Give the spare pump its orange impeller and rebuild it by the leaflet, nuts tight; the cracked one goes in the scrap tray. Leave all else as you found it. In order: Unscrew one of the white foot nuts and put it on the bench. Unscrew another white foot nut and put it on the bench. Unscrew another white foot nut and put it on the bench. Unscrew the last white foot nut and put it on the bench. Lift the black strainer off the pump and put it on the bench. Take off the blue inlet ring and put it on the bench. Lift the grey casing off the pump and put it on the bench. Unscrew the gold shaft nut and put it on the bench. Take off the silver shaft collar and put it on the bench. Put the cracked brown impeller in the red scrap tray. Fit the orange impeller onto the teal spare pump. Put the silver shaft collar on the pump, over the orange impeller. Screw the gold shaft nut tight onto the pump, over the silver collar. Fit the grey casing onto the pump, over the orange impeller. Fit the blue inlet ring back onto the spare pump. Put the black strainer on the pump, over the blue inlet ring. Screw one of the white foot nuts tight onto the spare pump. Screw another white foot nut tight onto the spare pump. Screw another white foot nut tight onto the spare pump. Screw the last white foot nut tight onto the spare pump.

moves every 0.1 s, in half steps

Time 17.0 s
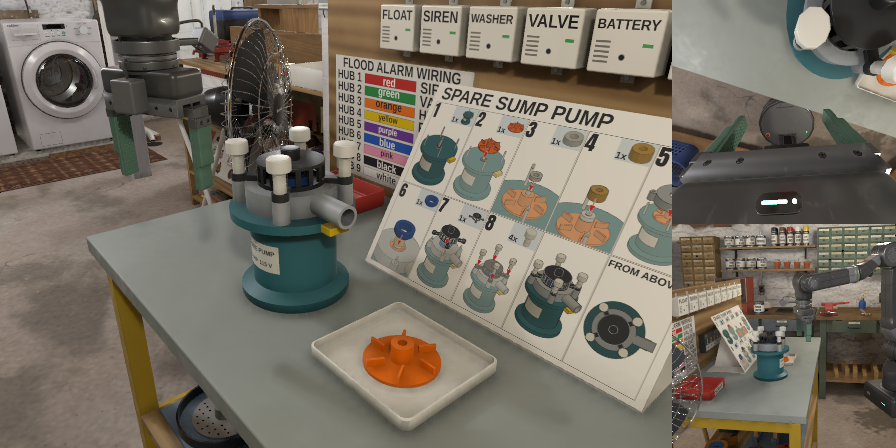C524 R446551402500600500589500454110e399467326

R499498498
R502492493
R507482483
R511464470
R513448457
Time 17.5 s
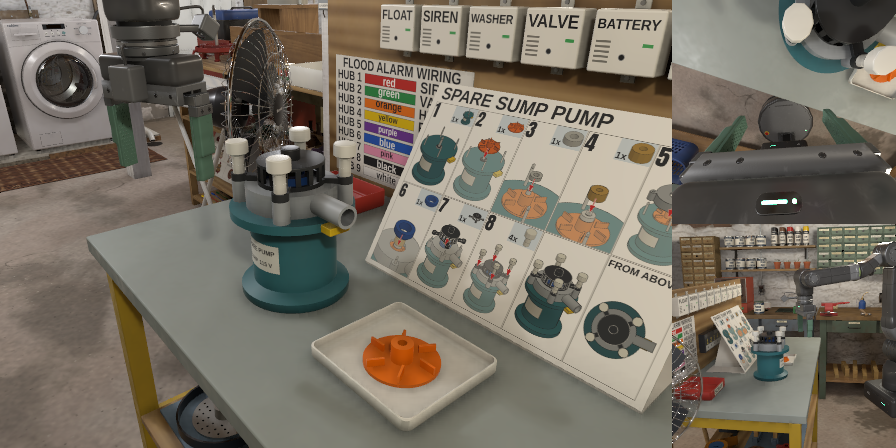C524 R448545397500600500589500454110e398466323

R516440452
R519442452
R516452460
R509464471
R506478482
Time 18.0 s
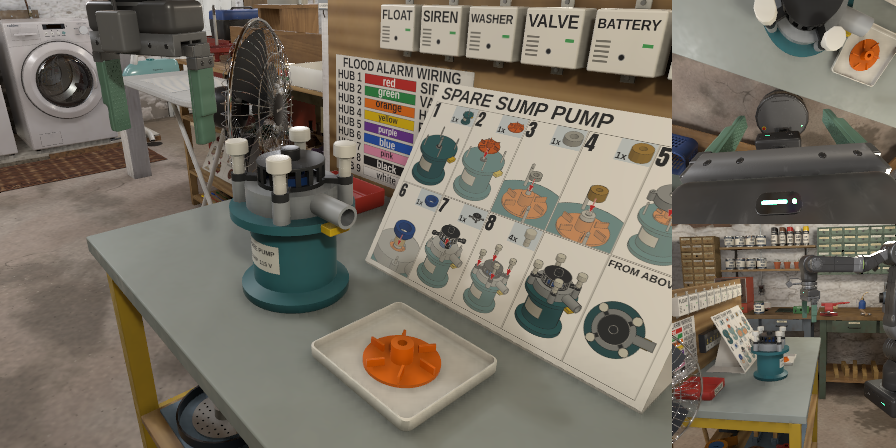C524 R452532387500600500589500454110e396464314

hold
hold
hold
B502503497
B507510491
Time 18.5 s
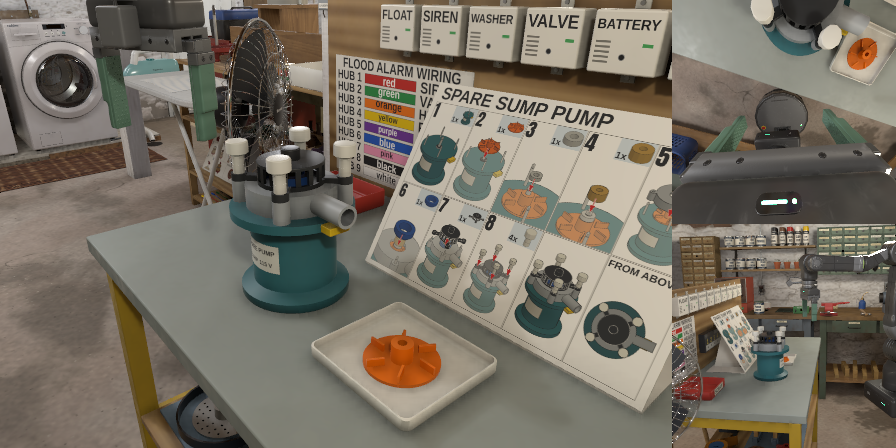C524 R452532387500600500589500454110e396464314

B513519482
B520529473
B526537465
B531543458
B535548453
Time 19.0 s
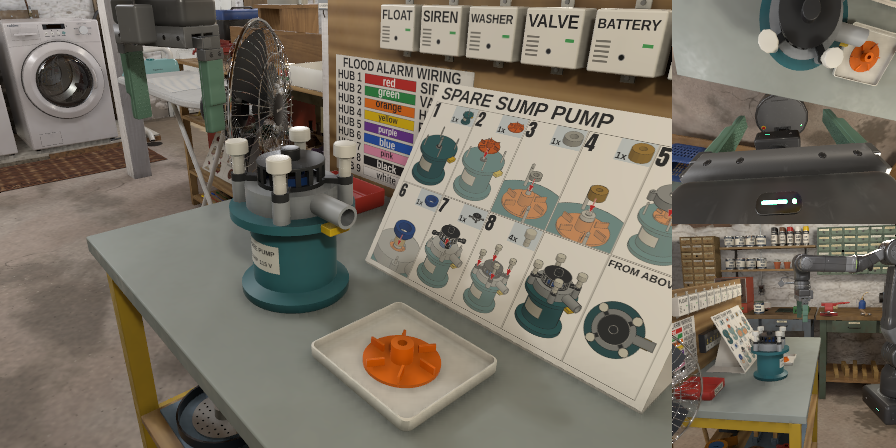C524 R454532398500600500582500443110e389464331

B538552450
B539553449
B539552449
B537550451
B534547455
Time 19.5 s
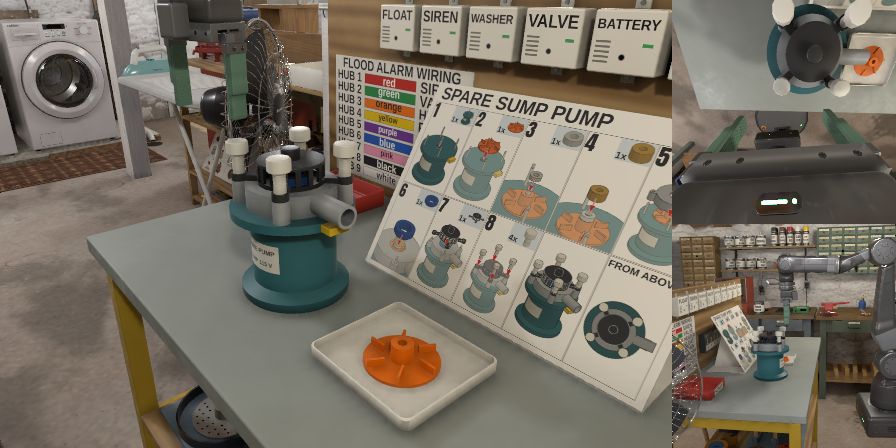C524 R459532415500600500570500429110e384464361

B530542460
B524535466
B518526474
B512517484
B505507493
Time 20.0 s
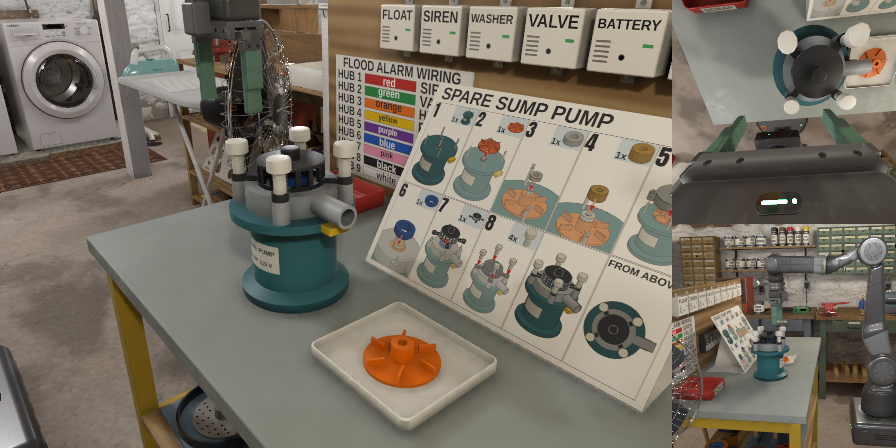C524 R463532423500600500563500422110e382464379

hold
hold
hold
hold
hold
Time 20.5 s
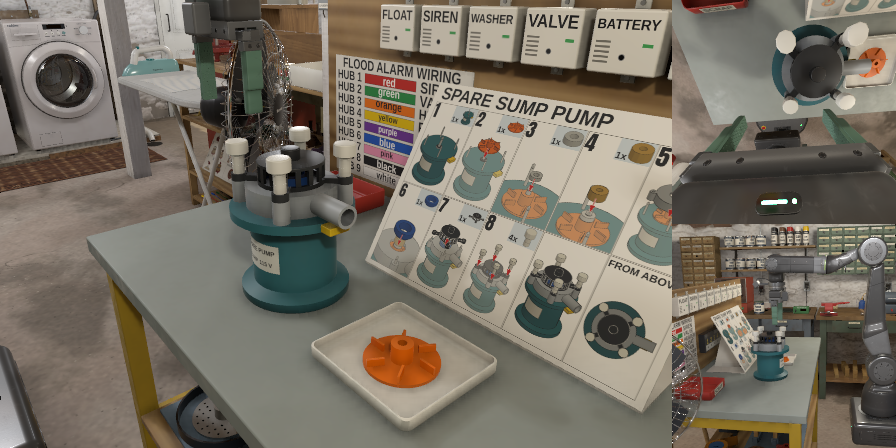C524 R464532422500600500563500422110e382464379

hold
R498498499500518500460
R500496500500538500460
R501494498500560500460
R501492498500582500500
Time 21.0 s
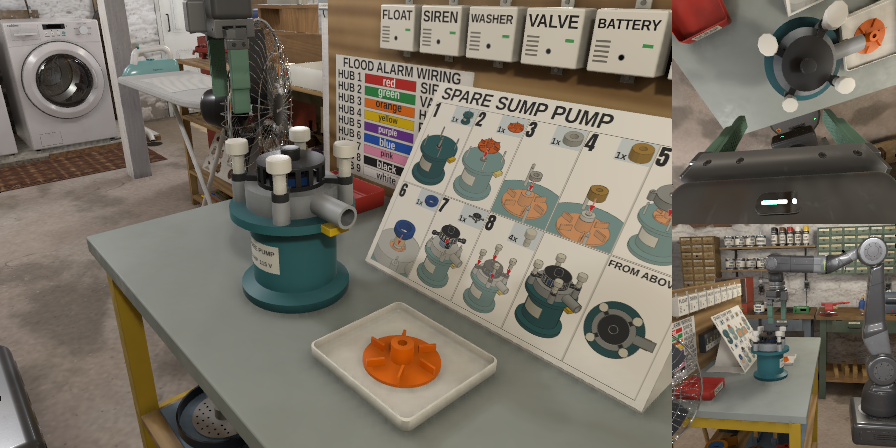C524 R464531422500600500532500405099e383464379

R501490498500596500500
R501490498500602500460
R501490498500606500474
R501490498500608500500
R504490497500608500500
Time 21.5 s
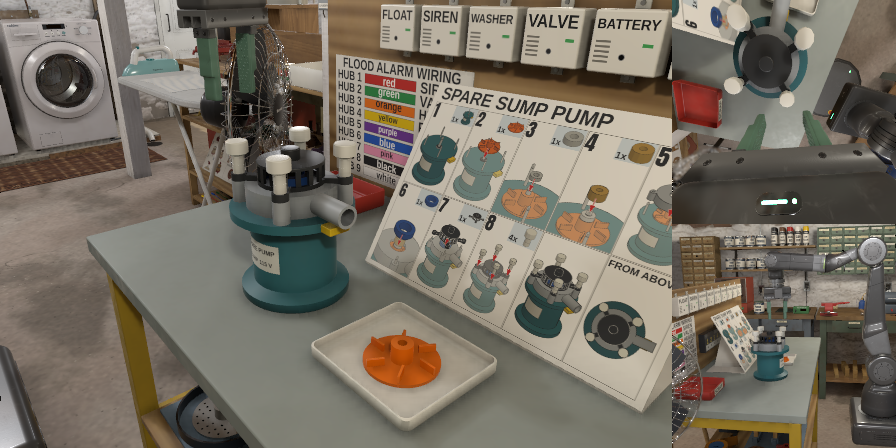C524 R464529422500600500440500420044e383464379

R504490497501606498500
R501492498501606498500
R501492498500608500500
R501492498500608500500
R501494498500606500500
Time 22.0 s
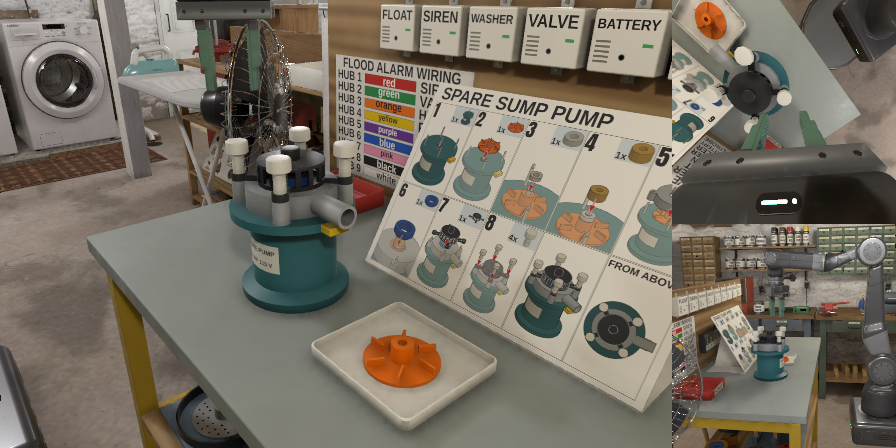C524 R465527422500600500400500508044e383464379

R501498498500598500500
R501502498500588500500
R501504498500566500500
R501508498500544500500
R500508500500522500500
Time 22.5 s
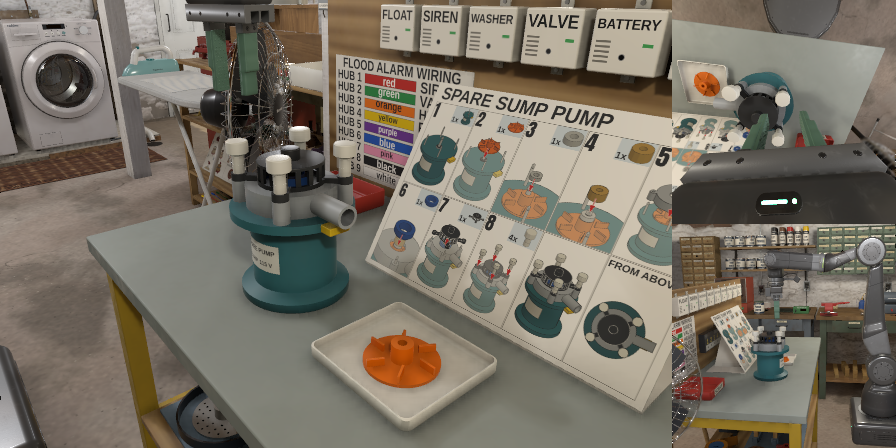C524 R466528422500600500424500565044e384464379

R498506499
hold
R498500499
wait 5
R498498499
hold
hold
hold
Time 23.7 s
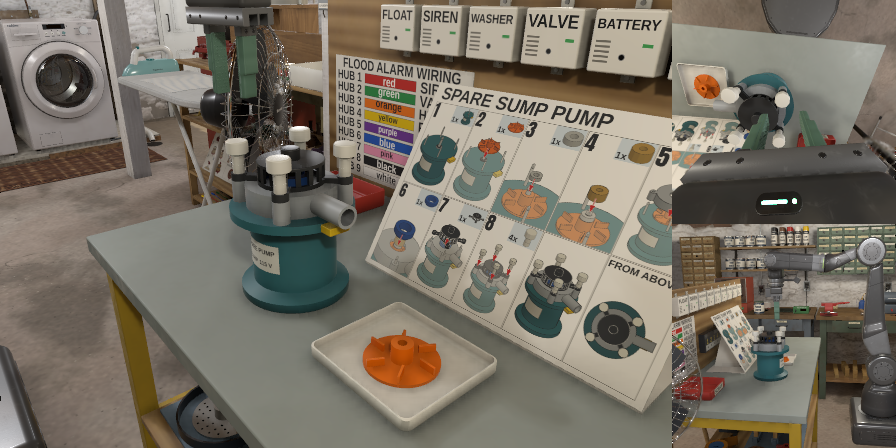C524 R466529421500600500425500566044e383464379

R497516496
R496532494
R496542494
R496544494
R496546494
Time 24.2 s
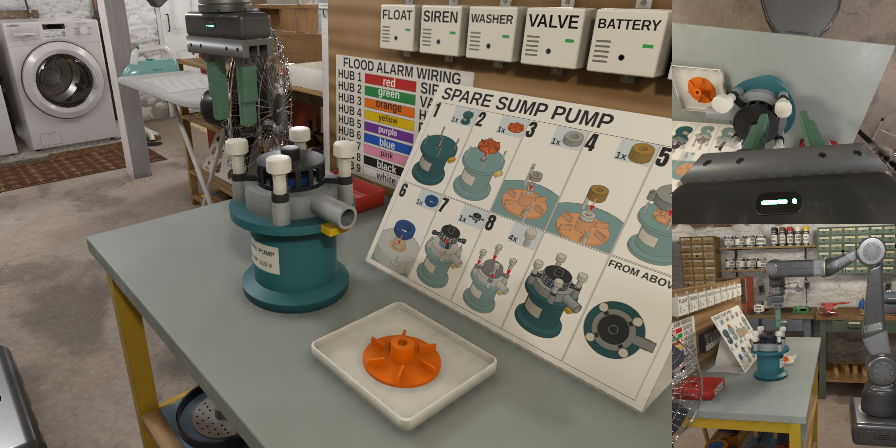C524 R465538420500600500425500566044e383464379

R496544494
R497540496
R498532499
R500518500
hold
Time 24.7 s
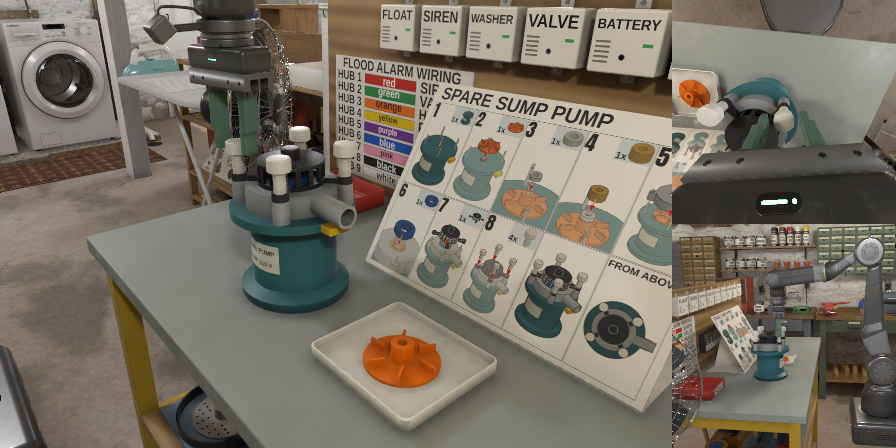C524 R465547420500600500425500566044e385465380

hold
R498498499501502498460
R498498499500502500460
R498500499500500500460
R500500500
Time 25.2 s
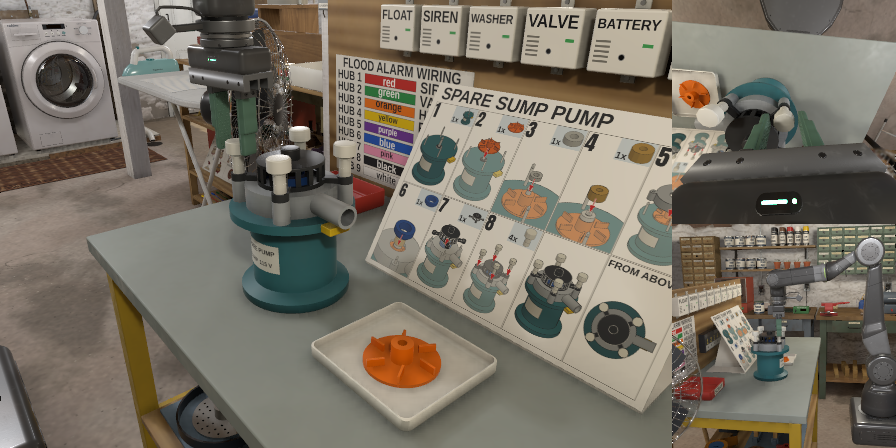C524 R465547420500600500425500566040e384464380

R498498499500500500460
R498498499
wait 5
R498498499500454500500
R498498499500408500500
R498498499500390500500
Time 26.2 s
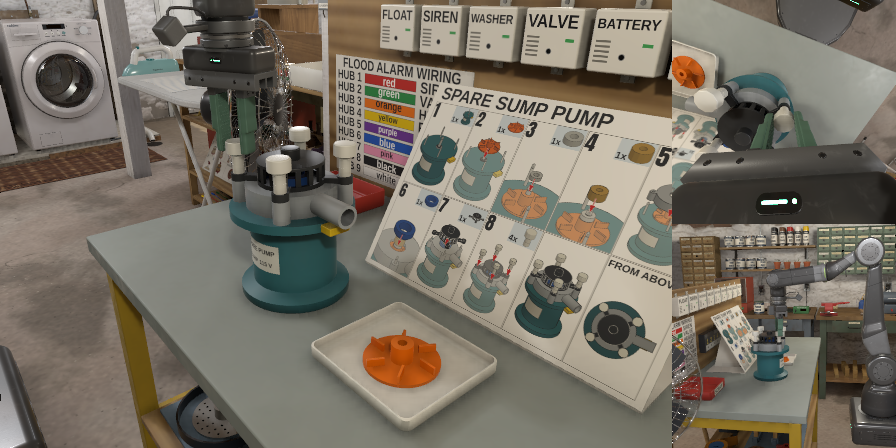C524 R465547420500600500408500538028e384464380

R498498499500390500500
R497498501500390500500
R497498501500390500500
R497498501500390500500
R497498501500388500500
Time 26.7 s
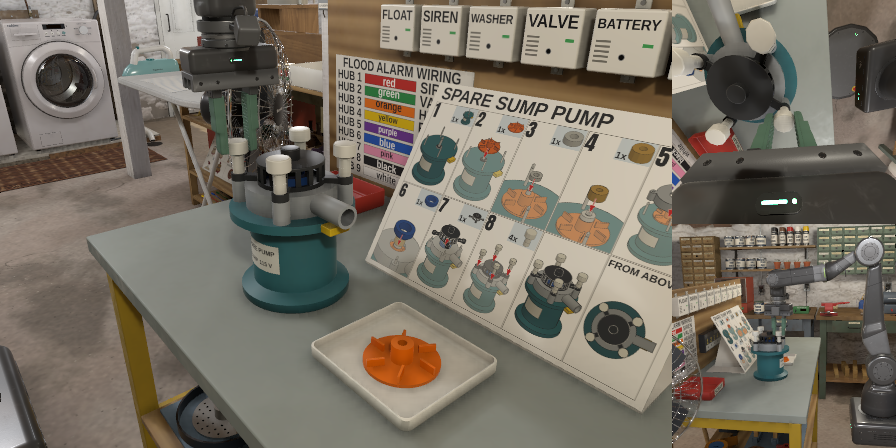C524 R465547420500600500420500440028e385465380

R496498500500388500500
R496498500500390500500
R496498500500390500500
R496498498500390500500
R496498498500390500500
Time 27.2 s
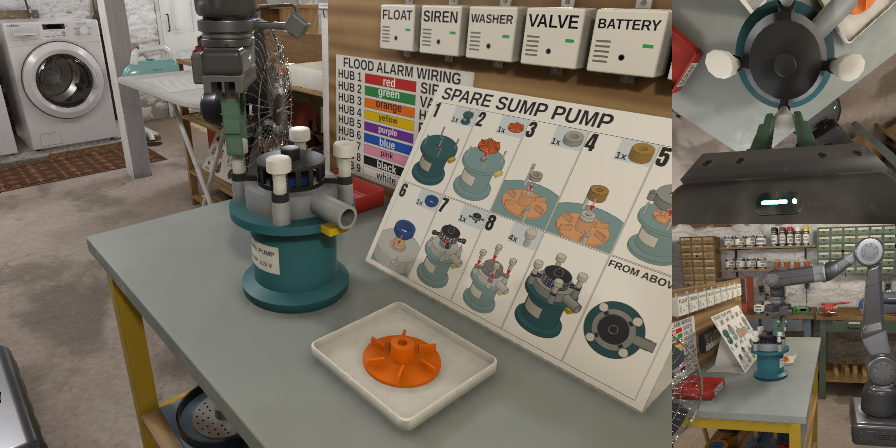C524 R465547420500600500500500400028e385465380

R495498497500390500500
R495498497500388500500
R495500497500388500500
R495500497500390500500
R497500496500390500500
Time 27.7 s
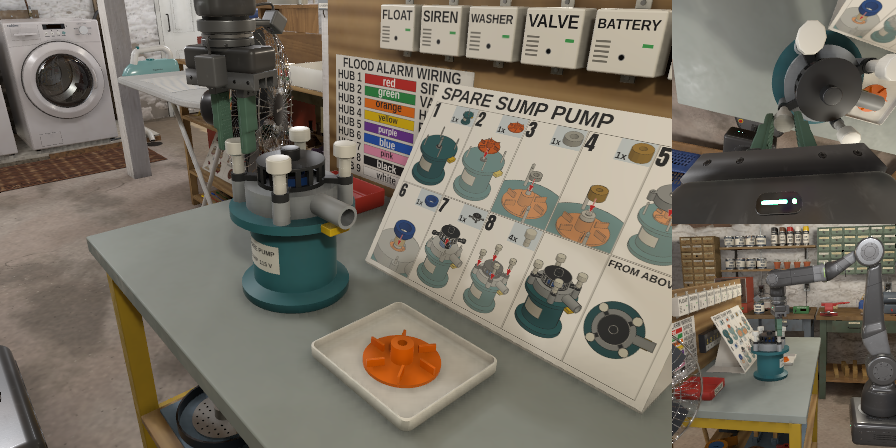C524 R465547420500600500591500458028e385464380

R497500496500390500500
R497500496500390500500
R497500496500390500500
R497500496500390500500
R497500496500388500500
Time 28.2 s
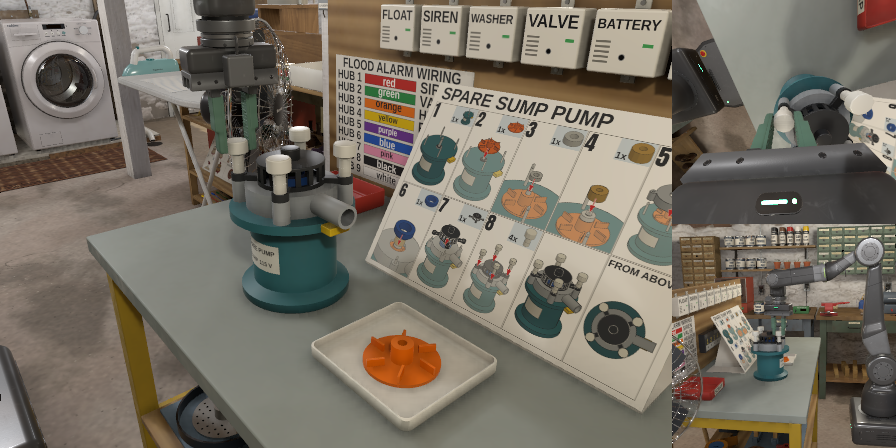C524 R465546420500600500582500557028e385465380

R499500497500388500500
R499500497500390500500
R499500497500390500500
R499500497500390500500
R499500497501398498510
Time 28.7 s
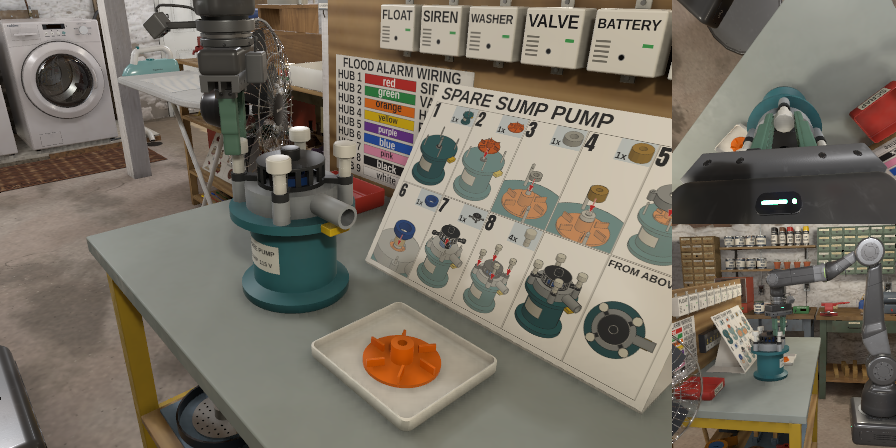C524 R465546420500600500493500600028e385465380

R499500497501436498508
R501500498500476500500
R500500500
R499498502500508500500
R498498499500546500500
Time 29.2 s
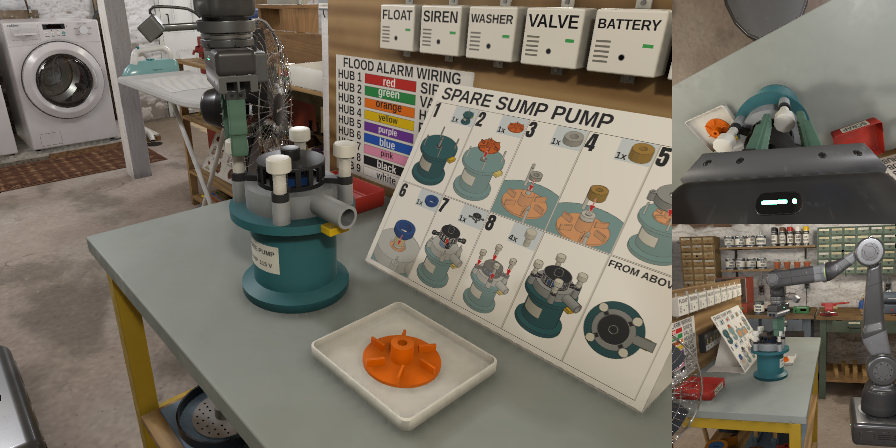C524 R465547420500600500467500594036e385465380

R498498499500588500500
R498500499500606500500
R498500499500610500500
R498500499500610500500
R500500500500610500500
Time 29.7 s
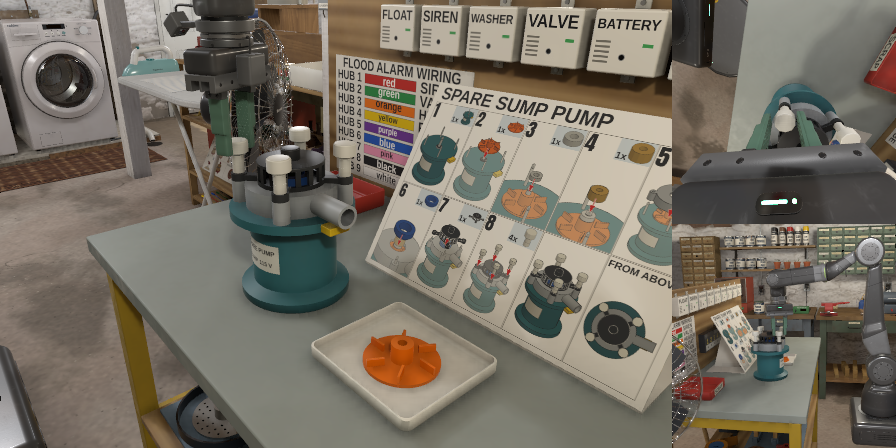C524 R465547420500600500556500583036e384464380

R500498500500610500500
R498498499500612500500
R498500499500612500500
R498500499500610500500
R500500500500610500500
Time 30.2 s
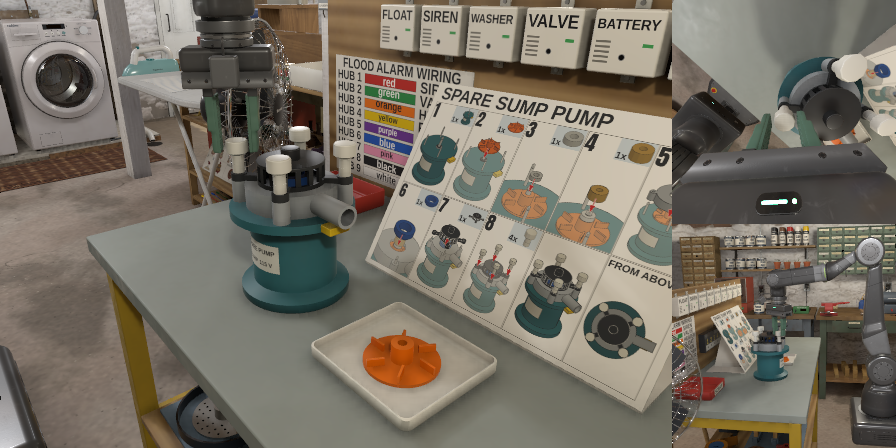C524 R465547420500600500600500494036e384464380

R498498499500610500500
R498498499500610500500
R498498499500610500500
R500500500500610500500
R500500500500610500500
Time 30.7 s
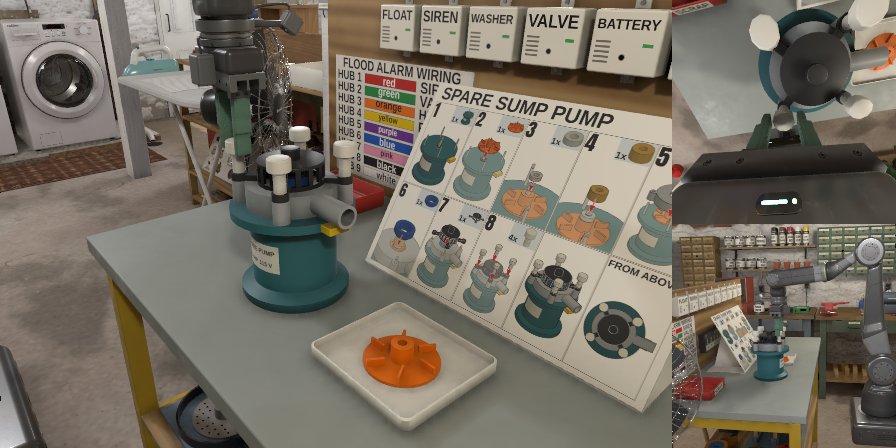C524 R465546420500600500546500411036e384464380

R498500499502610501500
R498500499502610501500
R498498499500610500500
R500498500500610500500
R500500500500610500500
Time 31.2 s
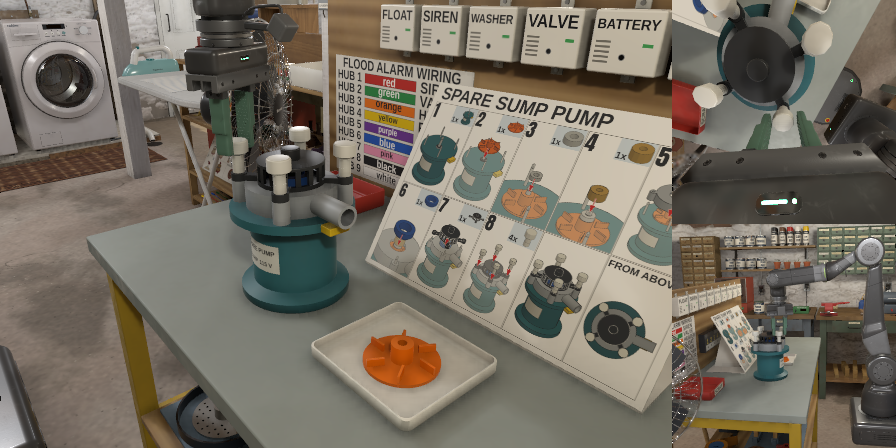C524 R465546420500600500447500415036e385464380

R498500499500612500500
R498500499500612500500
R498498499500610500500
R498498499500610500500
R500500500500610500500
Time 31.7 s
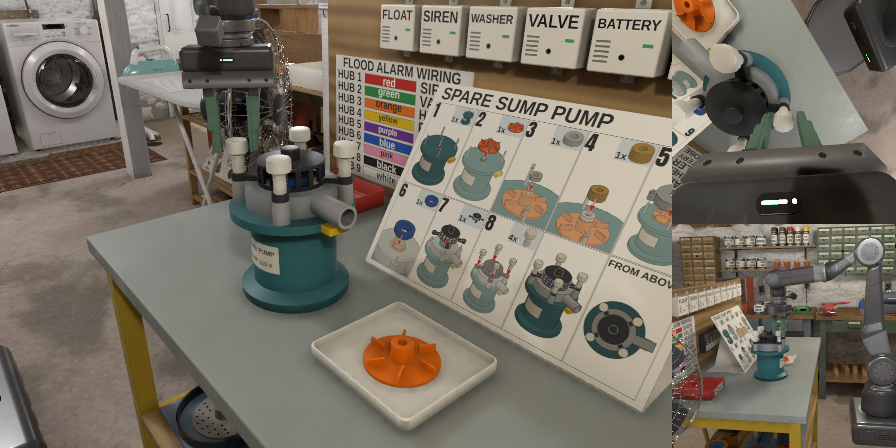C524 R465546420500600500400500502036e385464380

R500500500500610500500
R498500499500602500500
R498498499500564500500
R498498499501524498500
hold
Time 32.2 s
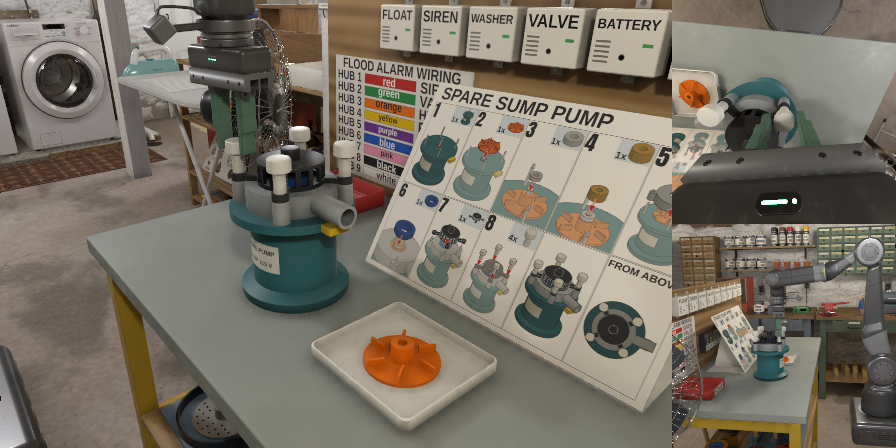C524 R465546420500600500425500566036e384464380

hold
R500500500500498500485
hold
hold
hold
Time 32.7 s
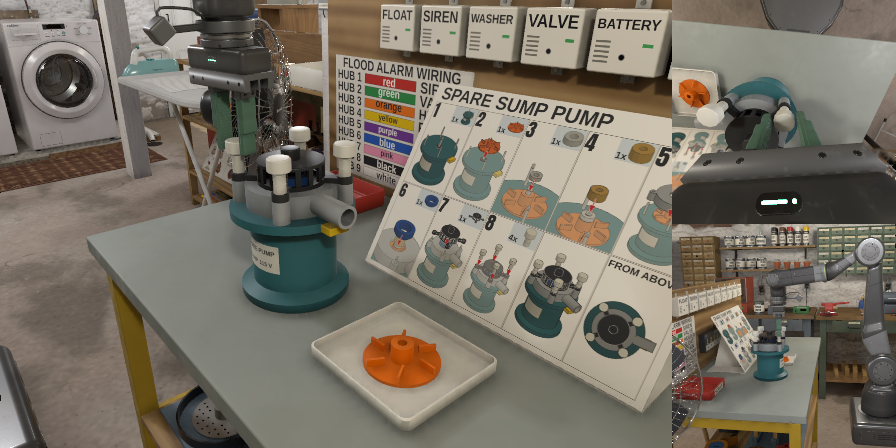C524 R465547420500600501425500566029e384464380

R498498499
hold
R498498499500494500500
R498498499500454500490
R498498499500412500500
R498498499500394500500
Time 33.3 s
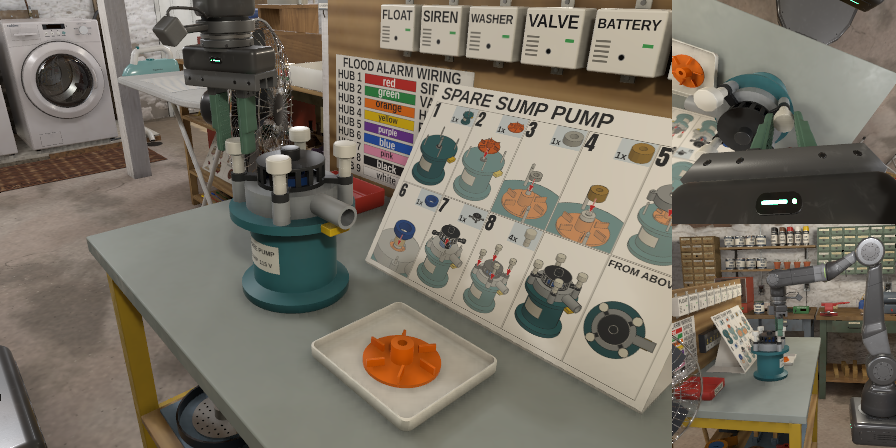C524 R465547420500600501412500547028e384464380

R498498499498390499500
R498498499498390499500
R498498499500390500500
R498498499500390500500
R498498499500390500500
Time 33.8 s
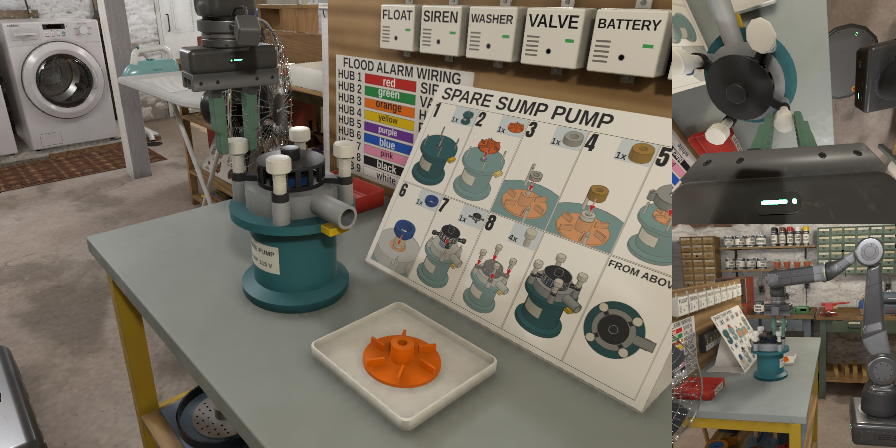C524 R465547420500600500420500440028e385465380

R496498498500390500500
R496500498501388498500
R496500498500388500500
R496500498500390500500
R496500498500390500500
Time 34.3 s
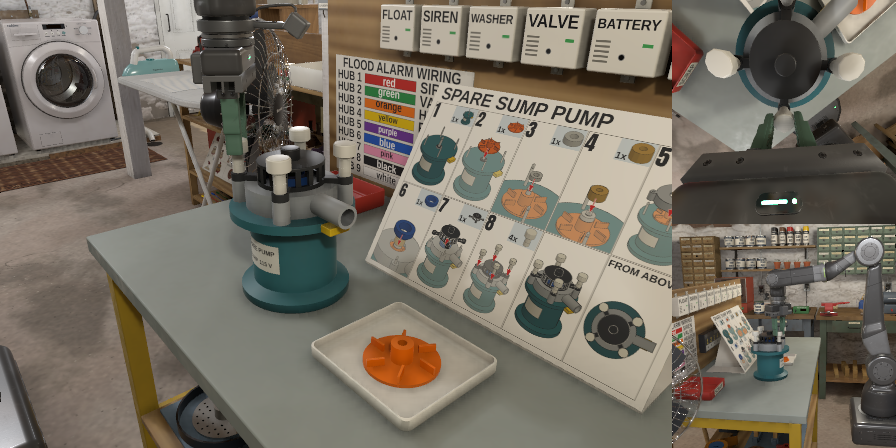C524 R465547420500600500511500401028e385465380

R496500498500390500500
R496500498500390500500
R496500498500390500500
R496500498500388500500
R497500496500388500500
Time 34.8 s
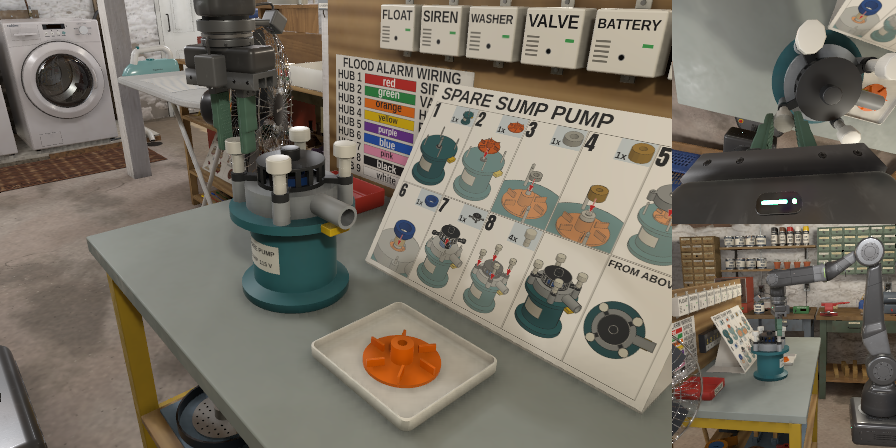C524 R465546420500600500591500459028e385465380

R497500496500390500500
R497500496500390500500
R497500496500390500500
R497500496500390500500
R497500496500390500500
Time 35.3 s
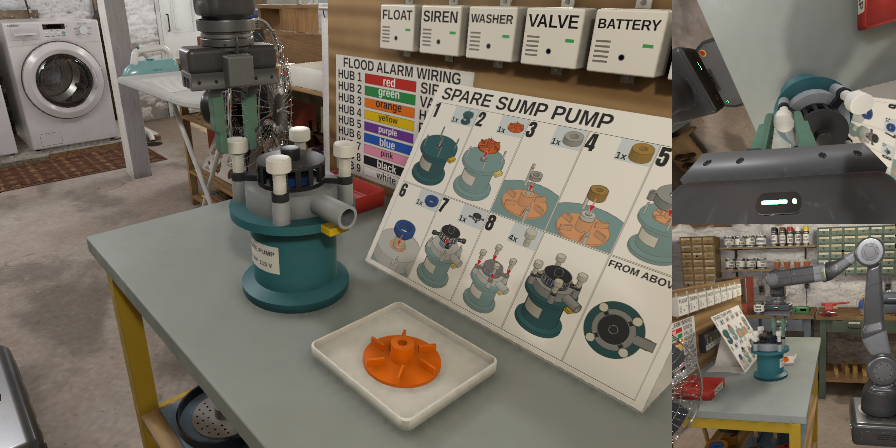C524 R465546420500600500582500557028e385464380

R499500497500390500500
R499500497500390500500
R499500497500390500500
R499500497500390500500
R499500497500396500510
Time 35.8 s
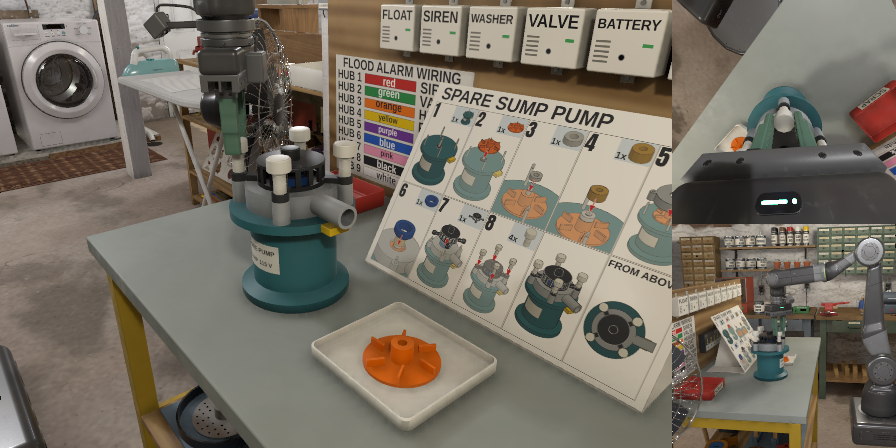C524 R465546420500600500493500600028e385465380

R498500499500434500508
hold
hold
hold
hold
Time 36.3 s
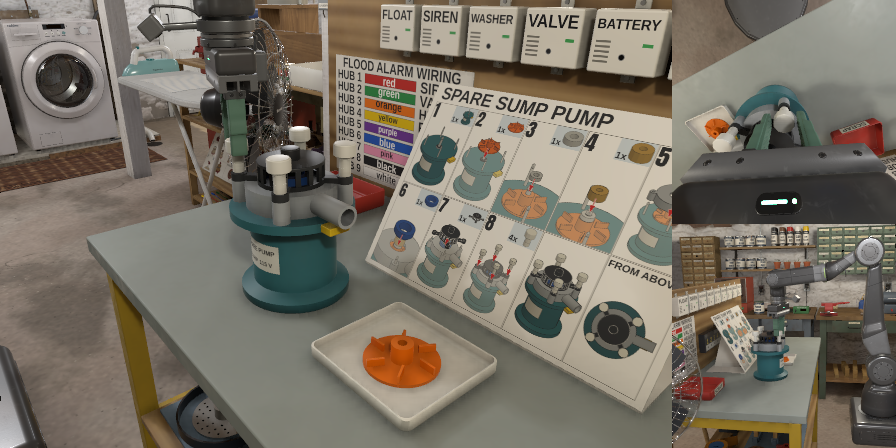C524 R465547420500600500465500594036e385465380

R498500499501506498500
R498500499501546498500
R498498499500588500500
R500498500499606502500
R500498500500610500500
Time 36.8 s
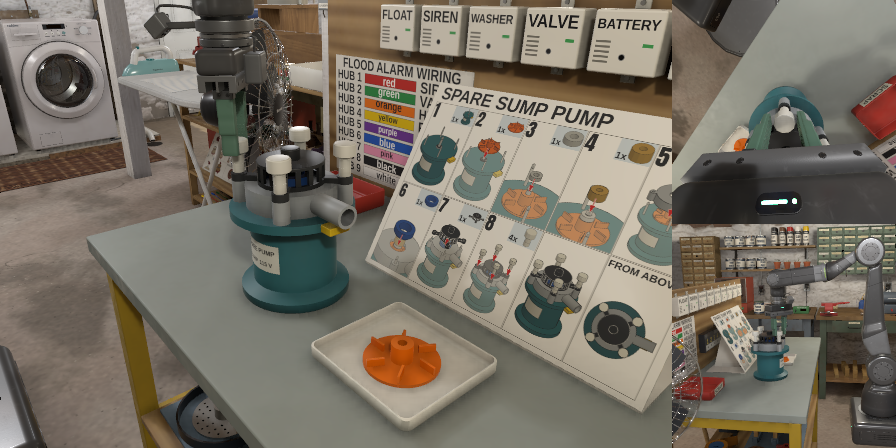C524 R465546420500600500518500598036e385464380

R500500500500610500500
R498500499500610500500
R498500499500610500500
R498498499500610500500
R498498499500610500500
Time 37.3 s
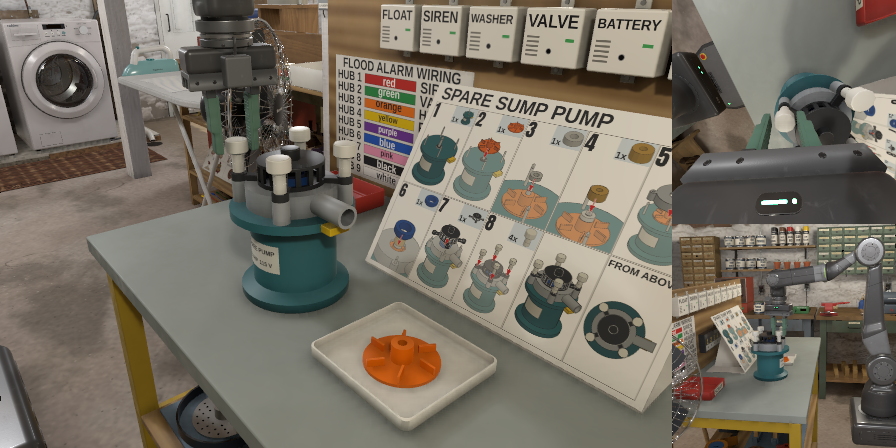C524 R465546420500600500594500535036e384464380

R500500500500610500500
R500500500500610500500
R498500499500612500500
R498498499500612500500
R498498499500610500500
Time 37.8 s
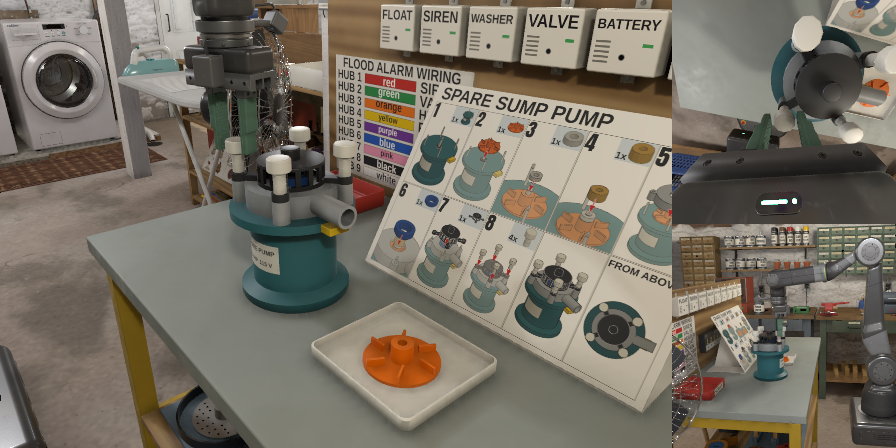C524 R465547420500600500578500437036e384464380

R500500500502610501500
R498500499502610501500
R498500499500610500500
R498498499500610500500
R500498500500610500500
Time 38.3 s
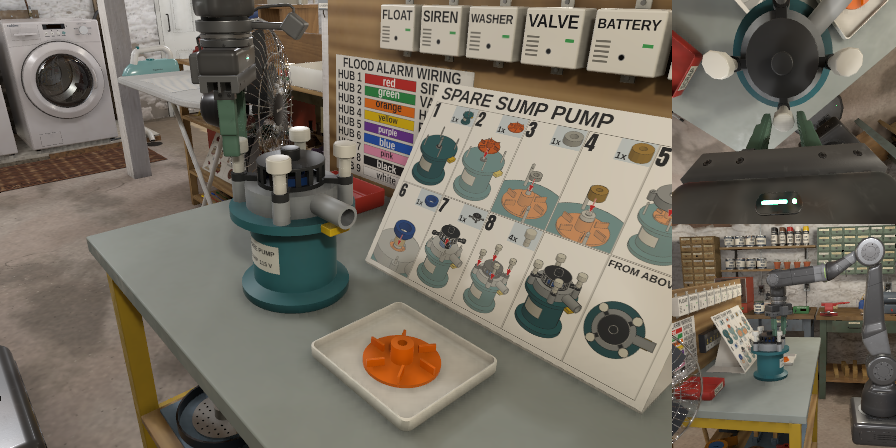C524 R465547420500600500486500401036e384464380

R500498500500610500500
R498500499500610500500
R498500499500610500500
R498500499500610500500
R500500500500610500500
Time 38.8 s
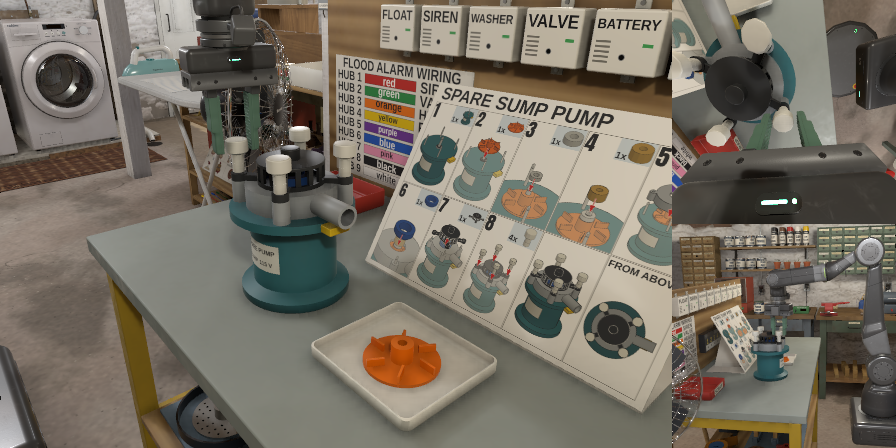C524 R465547420500600500408500461036e385465380

R498500499500612500500
R498498499501612498500
R498498499501610498500
R500498500500602500500
R500500500500564500500
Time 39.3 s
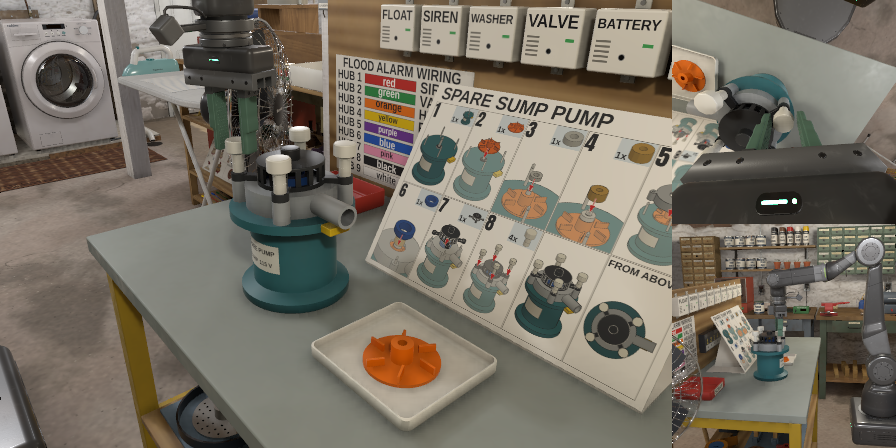C524 R465546420500600500419500558036e384464380

R498500499500524500500
hold
hold
R500500500500498500485
hold
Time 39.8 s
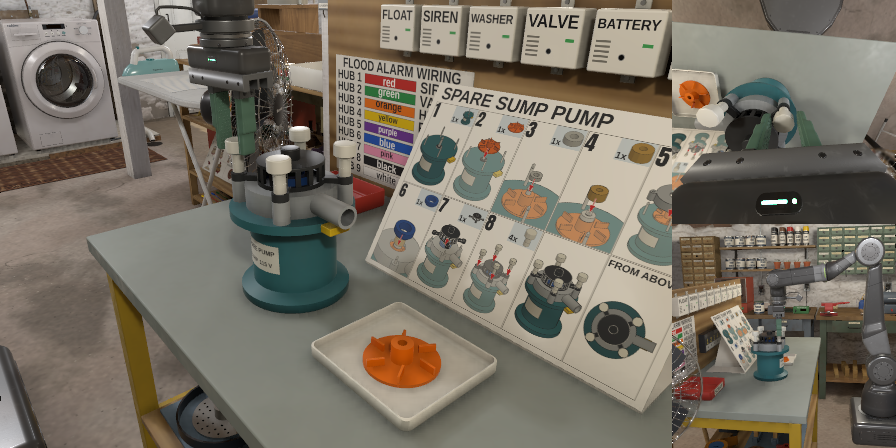C524 R465547420500600500425500566036e385464380

hold
hold
R498498499
hold
R498498499500492500500
R498498499500454500490
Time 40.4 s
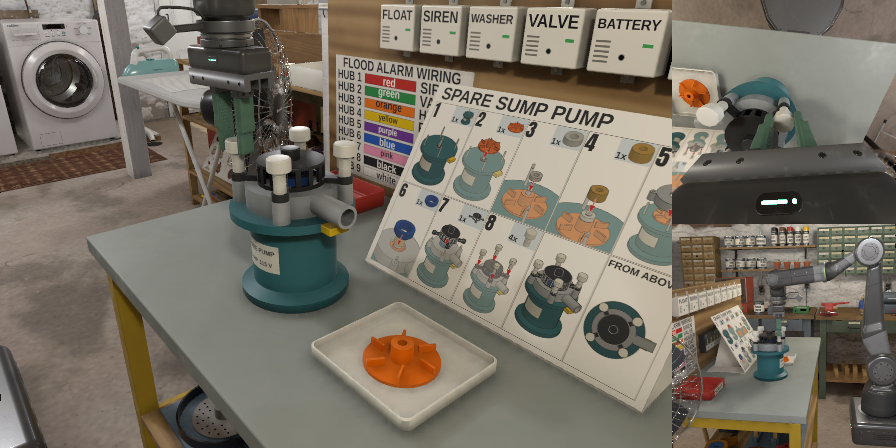C524 R465547420500600500423500564028e385465380

R498498499500414500500
R498498499500394500500
R498498499500390500500
R498498499500390500500
R498498499500390500500
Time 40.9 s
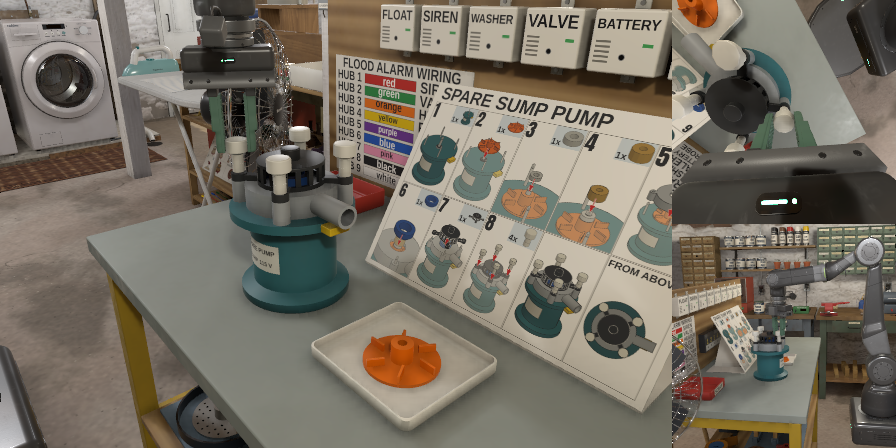C524 R465547420500600500403500477028e385464380

R498498499500390500500
R498498499500388500500
R496498498500388500500
R496498498500390500500
R496500498500390500500
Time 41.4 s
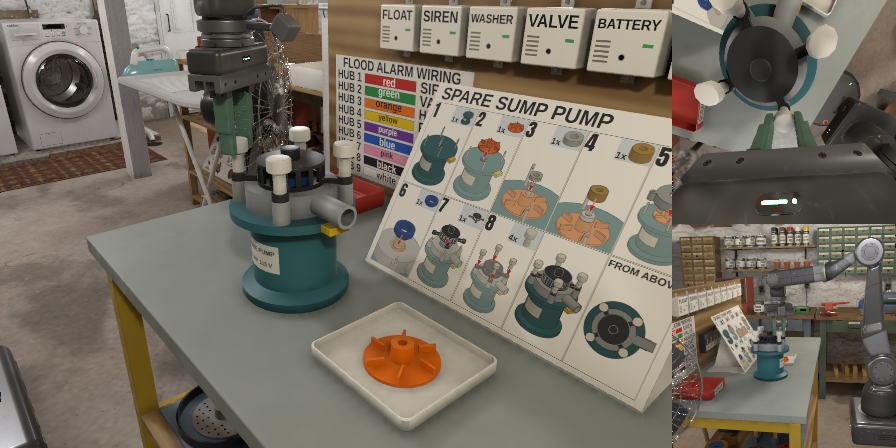C524 R465547420500600500470500405028e385464380

R496500498500390500500
R496500498500390500500
R496500498500390500500
R496500498500390500500
R496500498500388500500
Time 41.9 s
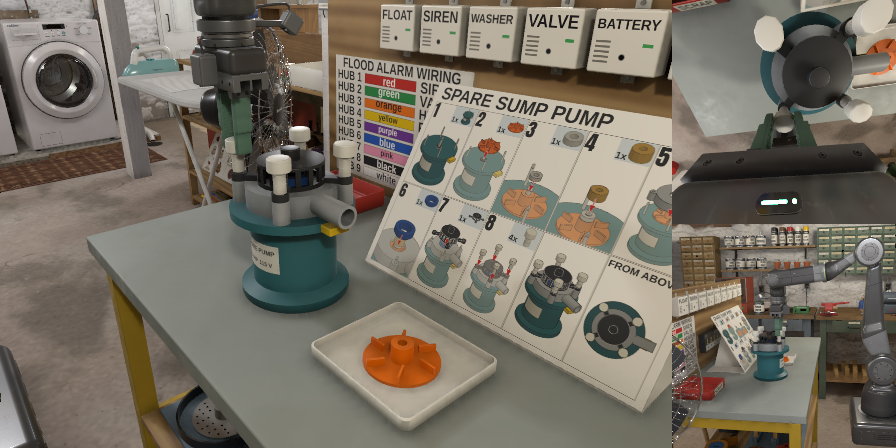C524 R465546420500600500566500425028e385464380

R496500498500388500500
R496500498500390500500
R497500496500390500500
R497500496500390500500
R497500496500390500500
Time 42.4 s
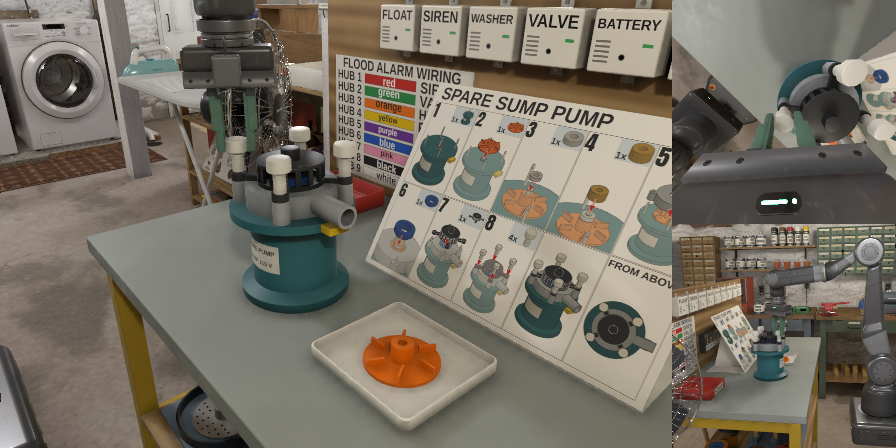C524 R465546420500600500598500519028e385464380

R497500496500390500500
R497500496500390500500
R499500497500388500500
R499500497500388500500
R499500497501390498500
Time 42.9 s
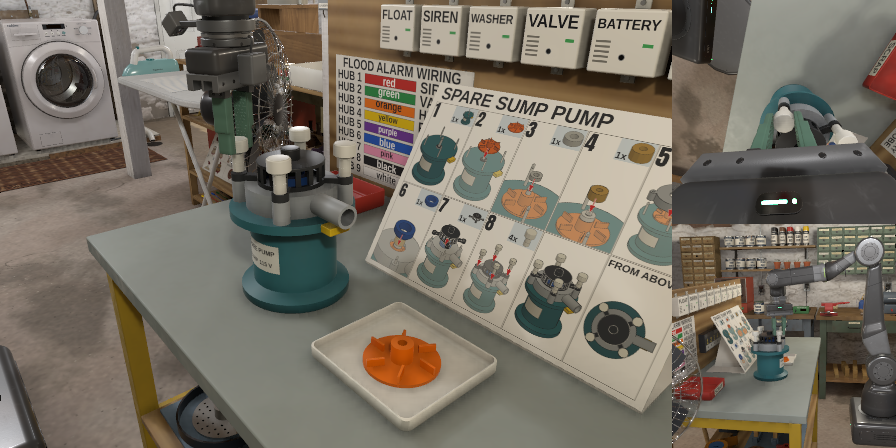C524 R465546420500600500534500594028e385465380

R499500497501390498500
R499500497500398500510
R498500499500436500508
R498500499501476498500
hold
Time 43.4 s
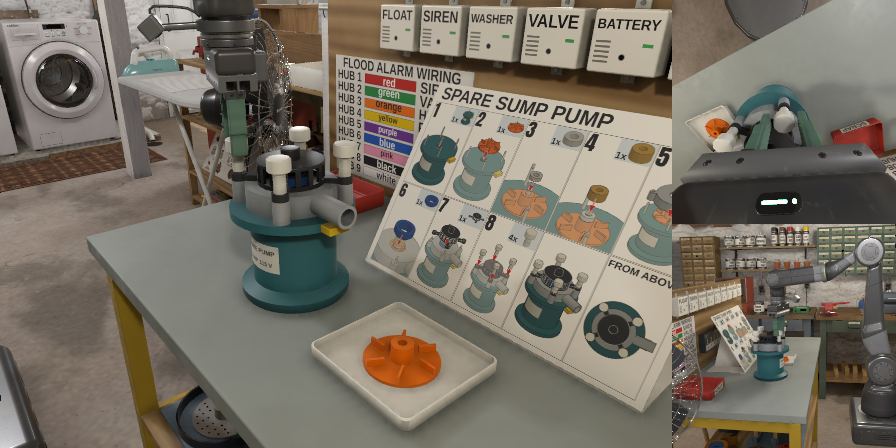C524 R465547420500600500465500594038e384464380

R498500499500508500500
R500500500500544500500
R500498500500584500500
R498498499500604500500
R498500499500606500500
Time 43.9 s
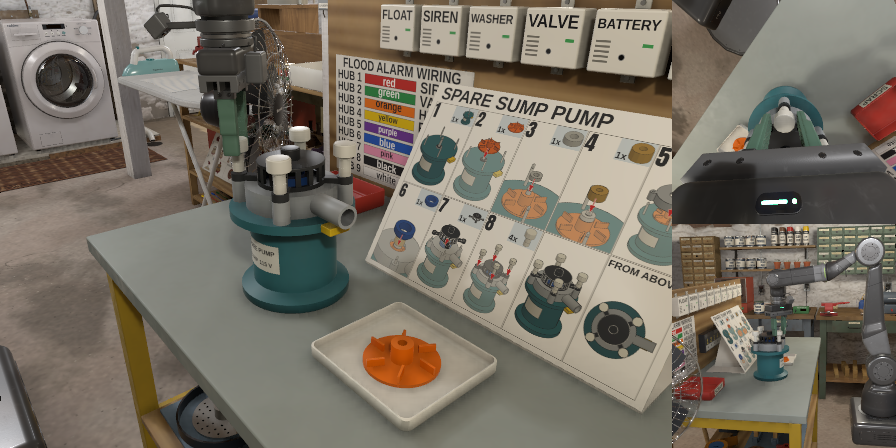C524 R465546420500600500516500599036e384464380

R498500499500606500500
R500498500500606500500
R500498500500606500500
R498500499500606500500
R498500499500606500500
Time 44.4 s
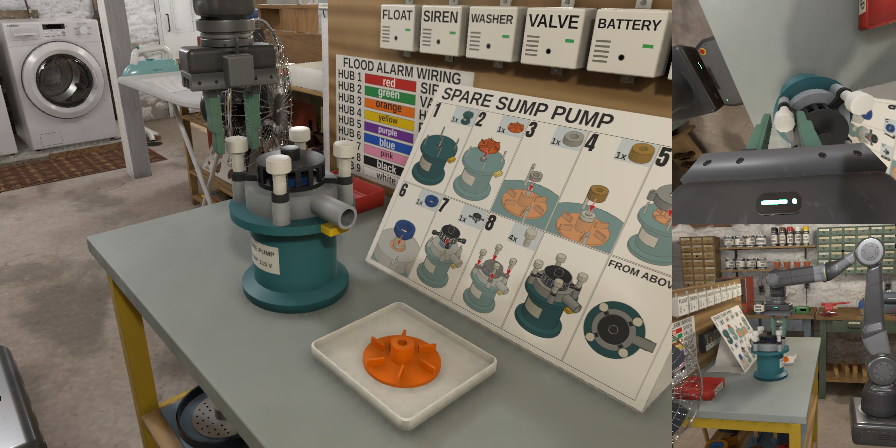C524 R465547420500600500592500540036e384464380

R498500499500598500500
R498498499500562500500
hold
hold
R500500500500500500464
